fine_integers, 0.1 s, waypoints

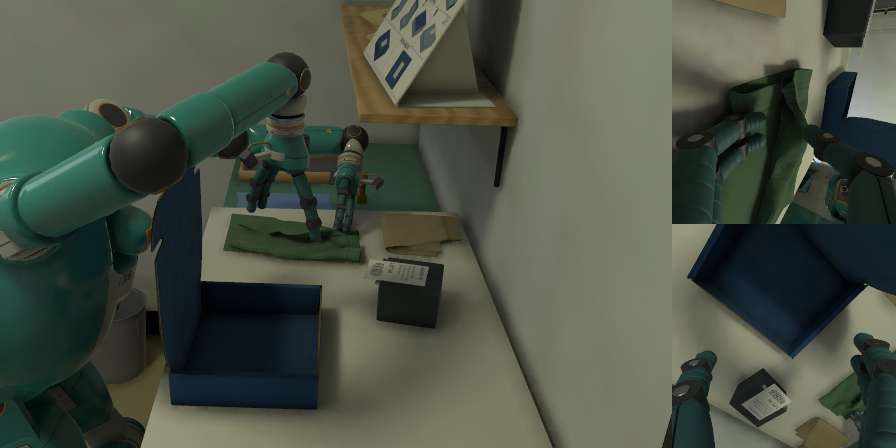R 445 -144 237, 0 0 -100, -67 74 0, 126, tips 0 -75 146, 12 74 147, -12 74 147. L 561 251 43, -14 -84 -52, -8 -52 85, 34, tips 0 26 146, 12 -25 146, -12 -25 147. Base. Camera 474 -1273 765, 4 90 -43, 100 -3 4
44544,-14385,23667,11207,-29313,-20,12610,0,-7488,14559,1151,7362,14674,-1152,7362,14675,56086,25139,4330,21151,-1745,-1048,3402,0,2639,14570,1152,-2457,14627,-1151,-2488,14683,0,0,0

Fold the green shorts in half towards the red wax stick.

44571,-14293,23581,11173,-29378,18,12610,0,-7487,14559,1152,7360,14675,-1151,7360,14675,55495,27889,5392,21153,-1781,-1032,3394,0,2643,14585,1151,-2473,14731,-1152,-2590,14632,0,0,0
